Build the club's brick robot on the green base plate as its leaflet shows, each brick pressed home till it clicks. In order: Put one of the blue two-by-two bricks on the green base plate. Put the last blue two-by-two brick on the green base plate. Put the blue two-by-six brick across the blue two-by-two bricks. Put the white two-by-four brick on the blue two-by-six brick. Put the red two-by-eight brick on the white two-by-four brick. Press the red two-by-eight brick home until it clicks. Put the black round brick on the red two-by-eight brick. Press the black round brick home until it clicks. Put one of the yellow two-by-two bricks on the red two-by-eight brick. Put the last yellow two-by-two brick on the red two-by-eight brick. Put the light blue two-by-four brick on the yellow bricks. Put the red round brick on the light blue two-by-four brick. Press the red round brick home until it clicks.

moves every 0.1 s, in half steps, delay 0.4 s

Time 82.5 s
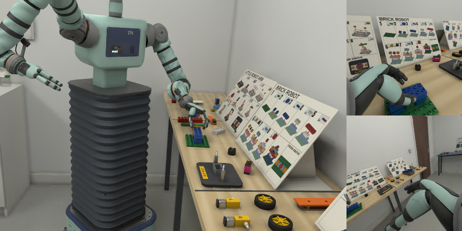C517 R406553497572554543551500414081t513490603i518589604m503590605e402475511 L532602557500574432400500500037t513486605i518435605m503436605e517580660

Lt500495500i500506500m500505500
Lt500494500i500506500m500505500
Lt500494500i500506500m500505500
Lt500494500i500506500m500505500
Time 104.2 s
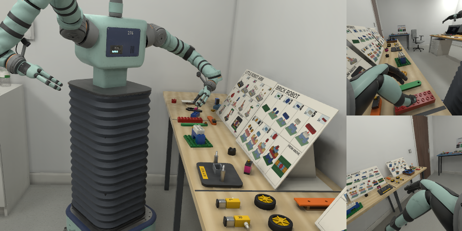C517 R406553497572554543551500414081t513490603i518589604m503590605e402475511 L535597630436575486479501598038t512486605i518435605m504435605e525540717

hold
hold
hold
L476518480
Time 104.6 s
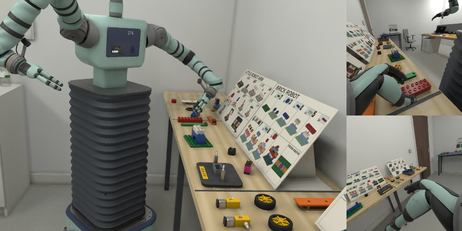C517 R407553497572554543551500414081t513490603i518589604m503590605e402475511 L534604631435575493489500599038t512486605i518435605m504435605e525546714

L455538460
L462538471501498497500
L478532490
L488522498
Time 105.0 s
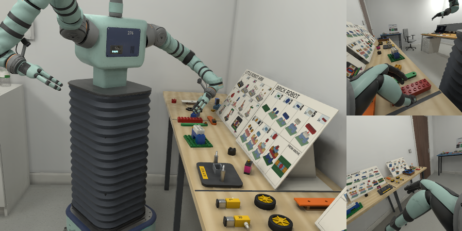C517 R406553497572554543551500414081t513490603i518589604m503590605e402475511 L533605631435576493489500599038t512486605i518435605m504435605e525545714

L492514501
L496508502
hold
hold
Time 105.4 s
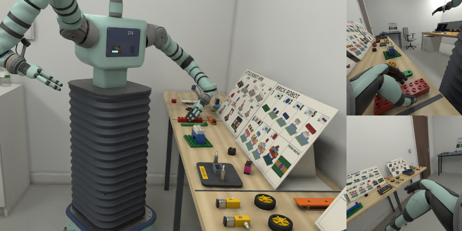C517 R406553497572554543551500414081t513490603i518589604m503590605e402475511 L527613625435576493488499599038t512486605i518435605m504435605e523553711

Lt500497500i500503500m500502501
Lt500495500i500505500m500504501
Li500505500m500504500
Lt500495500i500505500m499505500
Lt500495500i500505500m499506500
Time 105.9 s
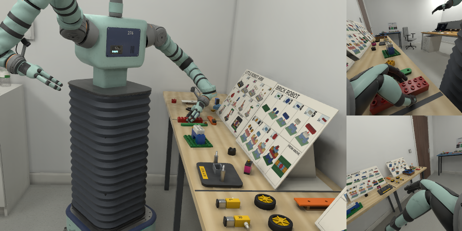C517 R406553497572554543551500414081t513490603i518589604m503590605e402475511 L526615625436576493488500599038t512486605i518435605m504435605e522554711

Lt500500499i500501500
Lt500497499i500502499m500501499
L499500503t501493498i500504499m500501499
Lt501488498i500506499m500502499
hold
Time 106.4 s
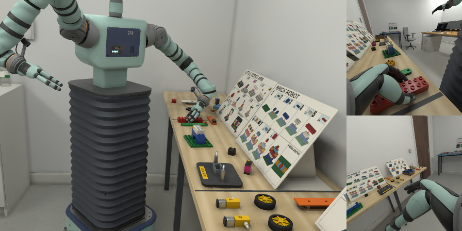C517 R406553497572554543551500414081t513490603i518589604m503590605e402475511 L526615625436576493488500599029t512482605i518440605m504439605e522554711

Lt501490498m500503499
hold
hold
L500470500500494500500
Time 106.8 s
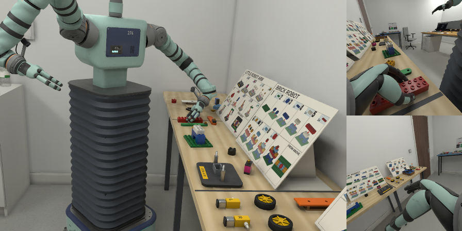C517 R406553497572554543551500414081t513490603i518589604m503590605e402475511 L526615625436576493488500599028t513481604i518441605m504440605e522554711

L500442500500488500500
L501426497500478500500t500492498
L505418491498468501500t501491498i499507498
L510422483498466501500
L515432474501464502500
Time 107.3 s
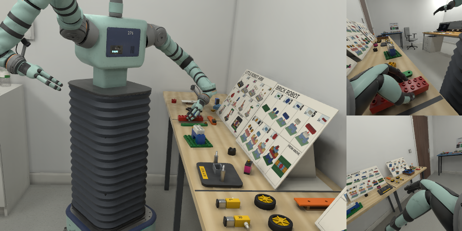C517 R406553497572554543551500414081t513490603i518589604m503590605e402475511 L526611625436576491485499599027t513480604i518440605m504440605e523553712

L519444464501464502500i500506499
L523454458500464500500
L526466454497464499500e528472479
L527476450497464499500e516512480
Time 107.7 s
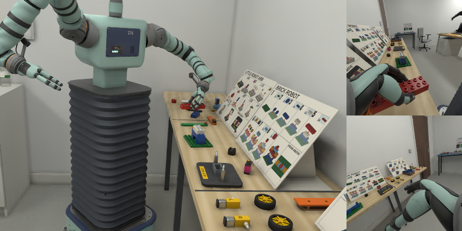C517 R406553497573554543551500414081t513490603i518589604m503590605e402475511 L528595622440576476463499593027t513481604i517441605m504440605e524540719

L526484448498464501500e500558478
L528490447499464498500e487588475
L528494447499462498500
L527498445499462498500
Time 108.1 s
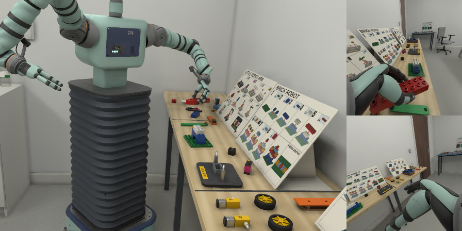C517 R406553497572554543551500414081t513490603i518589604m503590605e402475511 L534587613447576463442499581027t513481604i518441605m504440605e530530717

L524500442501462497500
L518500440501462497500
L511498439500462500500
L505498439500462500500
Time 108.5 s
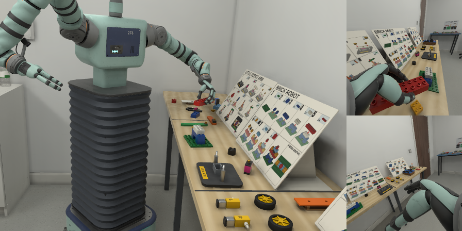C517 R406553497572554543551500414081t513490603i518589604m503590605e402475511 L541584599460575448420499560027t513481604i518441605m504440605e529546711

L495498437501462497500
L486498434501464497500
L475498435502464499500
L464500435502464499500
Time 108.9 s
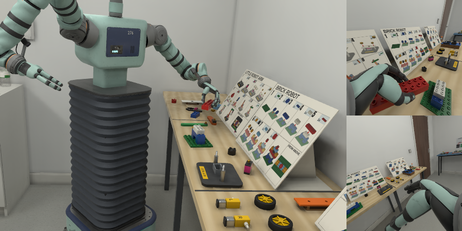C517 R406553497572554543551500414081t513490603i518589604m503590605e402475511 L545584585476575439406499535027t513481604i518441605m504440605e525565695

L455504434502462499500e435538386
L451510436502464499500e434526393
L459528448501470497500e444516424
L470544465499478498500t500491498e460508456
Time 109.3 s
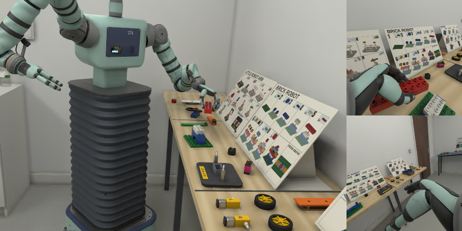C517 R406553497572554543551500414081t513490603i518589604m503590605e402475511 L542584570494576435400499508027t513481604i518441605m504440605e517579673

L485544485500488500500e480504483
L496534500e496500500
L500518504t500493499
Lt500494499i500505499m500502499
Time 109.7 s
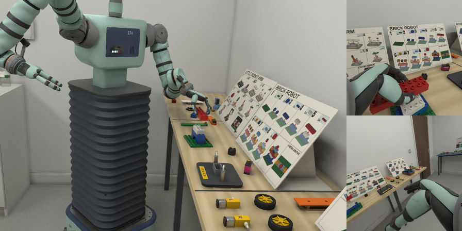C517 R406553496573554543551500414081t513490603i518589604m503590605e402475511 L535588558509576436401499486027t513481604i518441605m504440605e504585652

hold
Li500504499m500502500
hold
hold
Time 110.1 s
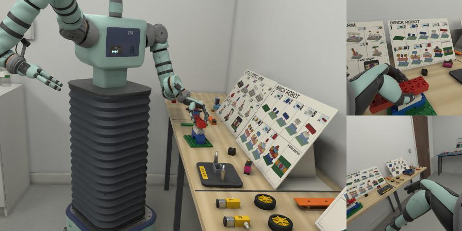C517 R406553497572554543551500414081t513490603i518589604m503590605e402474511 L533596556512576436402499480027t512481604i518441605m504440605e501586651

hold
hold
hold
L501504502501498502500
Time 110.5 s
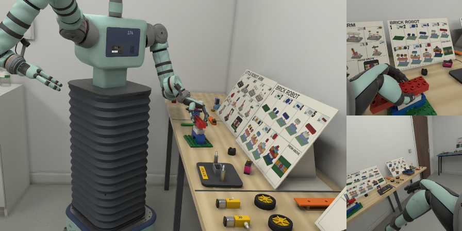C517 R406553496573554543551500414081t513490603i518589604m503590605e402475511 L533596556512576436402499480028t512481604i518441605m504440605e501586651

L502508504501496502500
L502508504
L500506504
L500504504
hold
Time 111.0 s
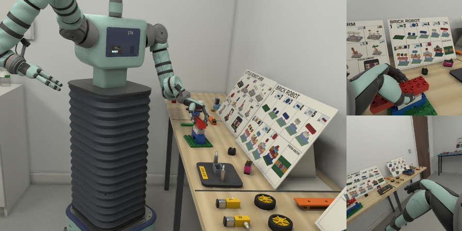C517 R406553497572554543551500414081t513490603i518589604m503590605e402475511 L533597556512576437402499479028t512481604i518441605m504440605e501586650

L501500502
hold
Lt501493499i499505499m500503499
Lt501492499
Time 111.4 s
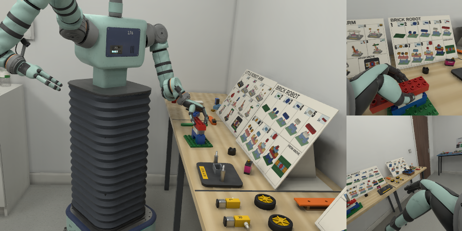C517 R406553497573554543551500414081t513490603i518589604m503590605e402475511 L533598556513576437402499479028t512481604i518441605m504440605e501586651

Lt502491499i499506499
Lt501490498
Lt501493499i500504499
Lt500498500i500501500m500501500
Lt500501500i500499500m500499500
Lt500502500i500499500m500498500
Lt500502500i500498500m500498500
Lt500502500i500497500m500497500
Lt500504500i500495500m500496500
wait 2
Lm500499500
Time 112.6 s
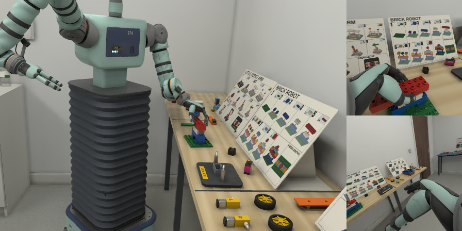C517 R406553497572554543551500414081t513490603i518589604m503590605e402475511 L533599556513576437402499479031t512483605i518440605m504439605e501586651

L499494503
L499484503
L501474502
L501468502
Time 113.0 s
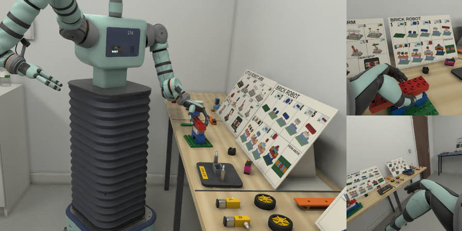C517 R406553497573554543551500414081t513490603i518589604m503590605e402475511 L533599556513576437402499479039t512487605i518435605m503435605e501586651

L500468500t501496500i500503500m500503500
L498480496t501494500i500505500m500505500e505496485
L499492492m500505500
L500498494t500495500i500505500m500505500
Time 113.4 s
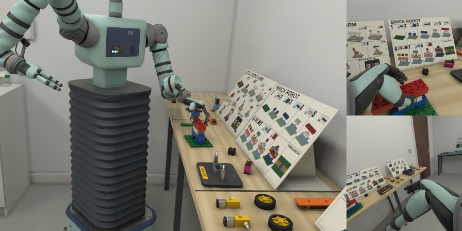C517 R406553497572554543551500414081t513490603i518589604m503590605e402475511 L533596556513577437402499479040t512487605i518435605m503435605e500586650

Lt500495500i500505500m500505500
Li500505500m500505500
Lt500495500i500505500m500505500
Lt500495500i500505500m500505500
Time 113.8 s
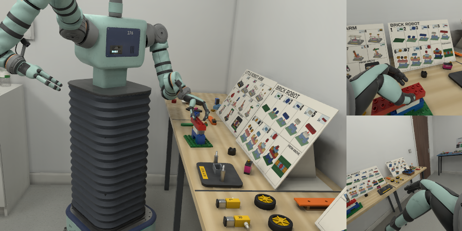C517 R406553496572554543551500414081t513490603i518589604m503590605e402475511 L533592554513577437402499479030t513482605i518439605m503439605e500585647

Lt500495500i500505500m500505500
Lt500495500i500505500m500505500
Lt500495500i500505500m500505500
L502502504t500495500i500505500m500505500
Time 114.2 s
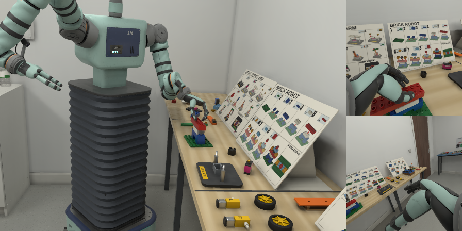C517 R406553497572554543551500414081t513490603i518589604m503590605e402475511 L533592554513576437402499479019t513477605i518445605m504445605e500585647

L502510504t500495500i500506500m500506500
L501514502t500494500i500506500m500506500
L501514502t500494500i500505500m500504500
L500516500t500495498i500504498m500501500
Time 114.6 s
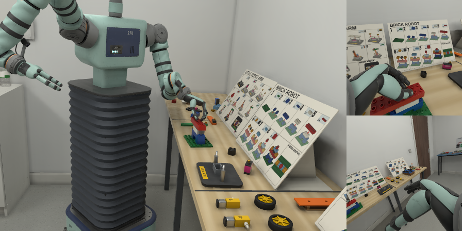C517 R406553496572554543551500414081t513490603i518589604m503590605e402475511 L533592554513576437402499479008t513471605i518451606m504451606e500585647

L502522499t501481492i499514494m500505498
L504524500t504467481i497523488m500509496
L506524500t505461473i496528483m501511494
L502522499t505467478i494524486m500508497
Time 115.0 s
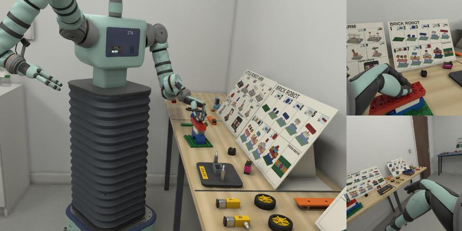C517 R406553497573554543551500414081t513490603i518589604m503590605e402475511 L533594554513576436402499479000t513466605i518456606m504459604e501585648

L496518500t504473483i496521488m500505499
hold
L498518501t505472482i497520488
Lt506471481i497521487
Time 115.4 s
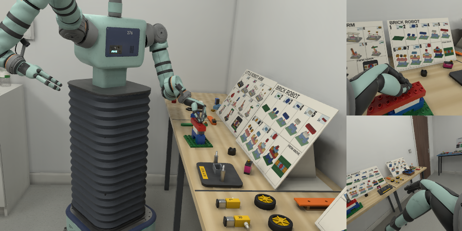C517 R406553497573554543551500414081t513490603i518589604m503590605e402475511 L534596554513576436402499479000t513459602i519461605m504464600e501585648

Lt506471480
Lt506470479i497522486
Lt507469478m501504499
hold
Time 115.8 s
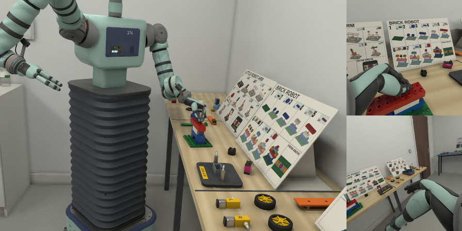C517 R406553497573554543551500414081t513490603i518589604m503590605e402475511 L534596554513576437402499479000t512459603i518461604m504465599e501585648

L498516501t505479487i498513492m500499502
L499512503t502502498i500495499m499488505
L501506502t501518502i500483501m499479506
L501500502t501520502i500484501m499477506
L503494501i500488501m499475507
L503490501t498514502i500494500m501478505e507496497
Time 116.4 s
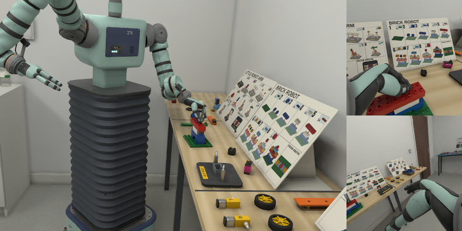C517 R406553497573554543551500414081t513490603i518589604m503590605e402475511 L534596554513576437402499479000t512459602i518461604m504465599e501585648

L502480504t499505501m501483504
L502474504m501489502
L499482503m500502500
L499492503m499508499
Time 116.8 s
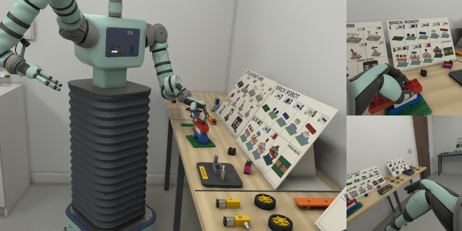C517 R406553496573554543551500414081t513490603i518589604m503590605e402475511 L534595554513577437402499479018t513476604i518444605m503446603e500585647

Lm499509499
hold
hold
hold
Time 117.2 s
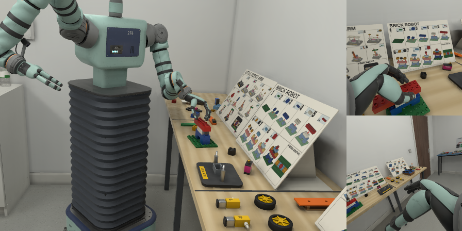C517 R406553497572554543551500414081t513490603i518589604m503590605e402475511 L534591554513577437402499479029t513479605i518443605m504433606e501585646

L500480504500502500500t500506500i500493500m500494500
L498460512500504500500t500510500i500490500m500490500e506498498
L496452532500510500500t500509500m500491500e526496520
L496452552500516500500e532498541
L497458560500518500500e513504547
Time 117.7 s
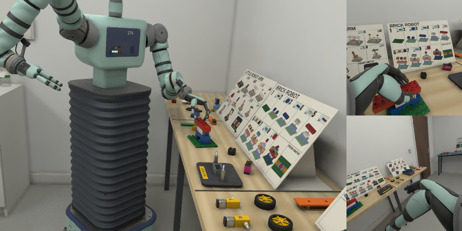C517 R406553497572554543551500414081t513490603i518589604m503590605e402475511 L534591554513576437402499479024t513479605i518443605m503442605e501585646

L495464556500516500500e497506540
L495478535
hold
L501498502
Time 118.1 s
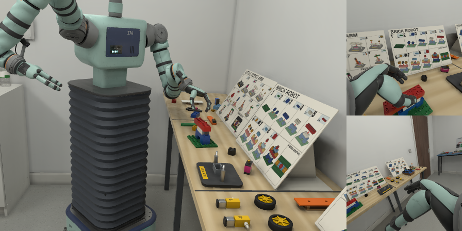C517 R406553496573554543551500414081t513490603i518589604m503590605e402475511 L533582560508577436401499486042t512488605i518433605m503433605e505585651

hold
hold
hold
L500498504
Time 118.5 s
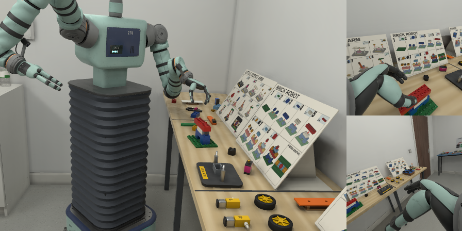C517 R406553497573554543551500414081t513490603i518589604m503590605e402475511 L532577567504576436400499493044t512489605i518433605m503432605e504586656

L500498504
hold
hold
R499496503
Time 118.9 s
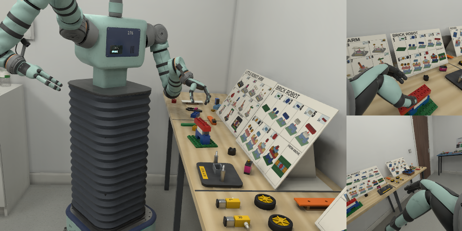C517 R406553496572554543551500414081t513490603i518589604m503590605e402475511 L533577567504577436400499493044t512489605i518433605m503432605e504586656

R485498491499506507500
R451502460498518520500e513512495
R406496420492534538500e524526490
R369472384486546554500e534536488
R353432358474552563500e545546488
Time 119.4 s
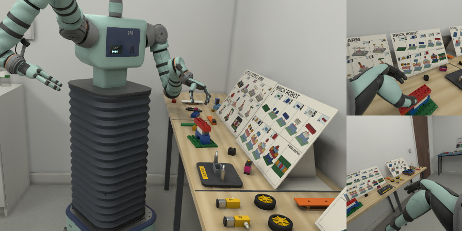C517 R406553496572554543550500414081t513490603i518589604m503590605e402475511 L532578567504577436400499493044t512489605i518433605m503432605e504586656

R375384346461548562500e549554488
R424346345452536557500e552564489
R492336358450520547500e548566491 L502498504
R554354380456506536500e543566495
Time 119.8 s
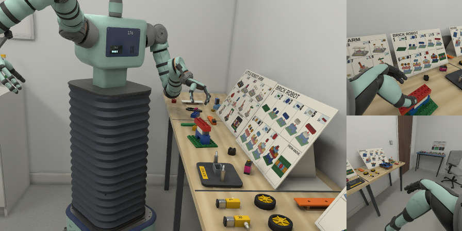C517 R382550474559578519524506403081t513490603i518589604m503590605e406479510 L532577567504577436400499493044t512489605i518433605m503432605e504585656

R585390408464496524500e536558498
R583432439475492513500e523544499
R551466472487494505500e516528502 L499496503500502500500
R519488494494496500500
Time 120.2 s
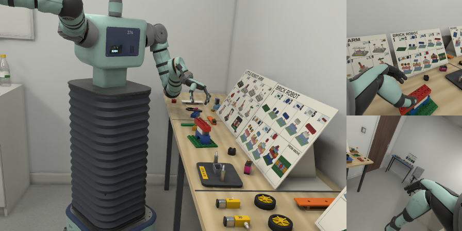C517 R370519440525595481505479402081t513490603i518589604m503590605e415491507 L532578568504577436400499493044t512489605i518433605m503432605e504585657

hold
R499494503497500499500
hold
hold
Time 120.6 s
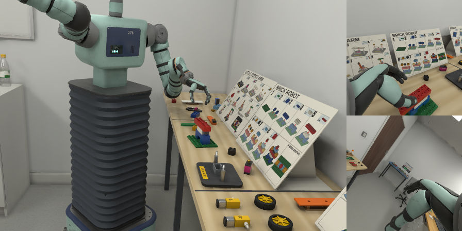C517 R384507428517594469512467406081t513490603i518589604m503590605e421500507 L533578567503577436400499494044t512489605i518433605m503432605e504585657

R505490502496500502500
R512476497492500506500e501516497
R525460492484498509500e506530500
R547450487479496511500e508538499
R575442483474490515500e509554501
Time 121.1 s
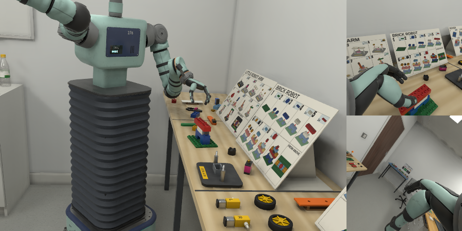C517 R384507428517593468512466407081t513490603i518589604m503590605e421501507 L533578567503577436400499494044t512489605i518433605m503432605e504585657

R616444486470480517500e507566501
R658462494472470516500e509576507
R701492509477458516500e507586512
R737538533486444514500e503596516
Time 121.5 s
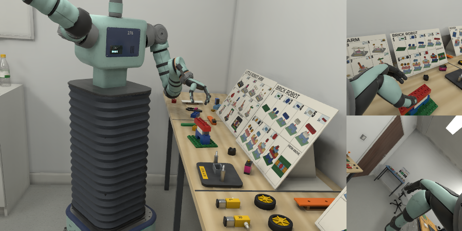C517 R389499425512590459516457411081t513490603i518589604m503590605e422506507 L532578568503577436400499494044t512489605i518433605m503432605e504586657

R759592565501434513500e497602523
R765644604515426509500e493604531
R757664652533420501500e497590534
R734658701556418494500e503568533
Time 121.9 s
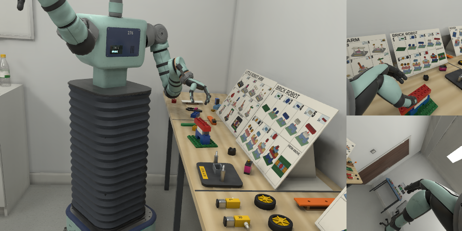C517 R423491423510582444540445427081t513490603i518589604m503590605e424522509 L533578567503577436400499494044t512489605i518433605m503432605e504585657

R689650733570424497500e504554531
R636644742578432504500e502546532
R586630731579444512500e503540529
R546608708573454519500e503534527
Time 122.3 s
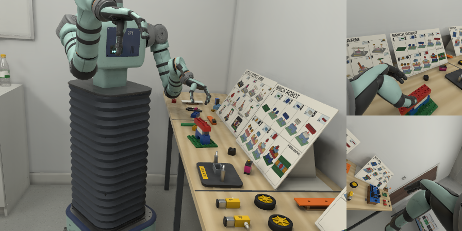C517 R481520446529588463576455453081t513490603i518589604m503590605e424543515 L533578567503577436400499494044t512489605i518433605m503432605e504585657

R519586674563464521500e503530523
R503562636552472520500e503522518
R496540593537482515500e502514514
R495518550521490509500e503506507
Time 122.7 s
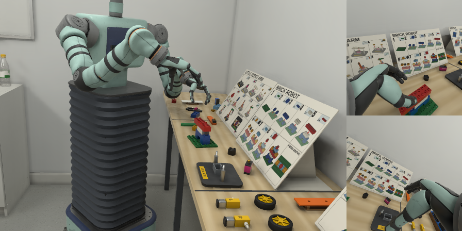C517 R513552499528591529595478477081t513490603i518589604m503590605e425554522 L533578568503577436400499494044t512489605i518433605m503432605e504585657

R497504519
R498498505
hold
hold
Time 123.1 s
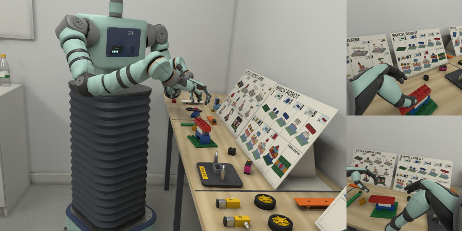C517 R515566530506576565600498493081t513490603i518589604m503590605e425559526 L533578568503577436400499494044t512489605i518433605m503432605e504585657

hold
hold
R497498503
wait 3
B502496505
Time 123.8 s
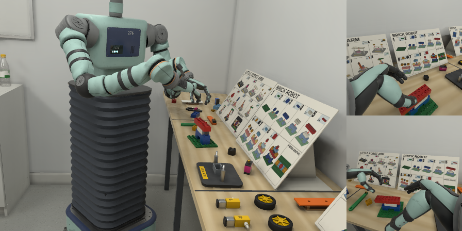C517 R514567533503573568600500495081t513490603i518589604m503590605e425560527 L533578568503577436400499494044t512489605i518433605m503432605e504585657

B507485519
B513471536
B519461550
B523455558
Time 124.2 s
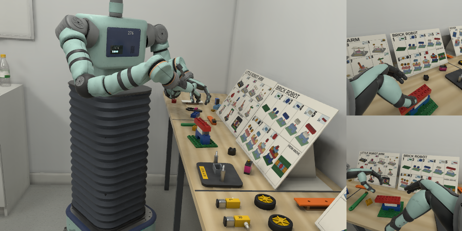C517 R514567533503573568600500495081t513490603i518589604m503590605e424560527 L533578568503577436400499494044t512489605i518433605m503432605e504585657

B523453559
B521456555
B517465544
B511478529
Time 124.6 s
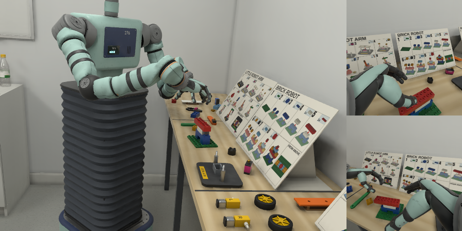C517 R520567530495573568600500507081t513490603i518589604m503590605e431560515 L534577567511577437402499482044t512489605i518433605m503432605e497585652

B504491512
hold
hold
hold
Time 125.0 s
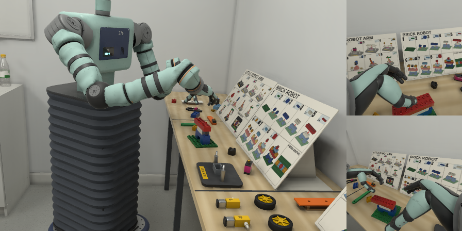C517 R528568525486573567598500521081t513490603i518589604m503590605e443560497 L536578563520577439405499468044t512489605i518433605m503432605e486585643

hold
hold
hold
hold
